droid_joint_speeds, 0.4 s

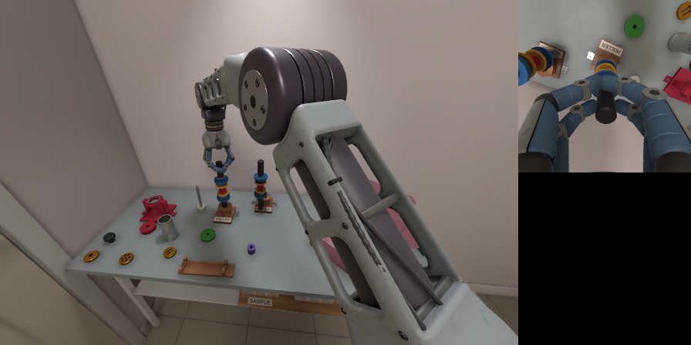R joints -34 44 58 0 78 -80, 872 395 1029, -1 0 -100, -41 91 0, 0, tips 18 -8 142, 18 1 141, -18 18 146, -18 -16 146. Torso joints 366. Base. Camera 317 198 1360, 85 8 -52, 9 -100 0

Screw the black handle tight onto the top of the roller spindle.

[-0.04, 0.08, -0.14, 0.01, 0.05, 2.16, 0.88, 0.000, -0.051, 0.023, 0.000, 0.068, 0.035, 0.000, 0.070, 0.036, 0.000, -0.067, 0.039, 0.000, 0.000, 0.000, 0.000]
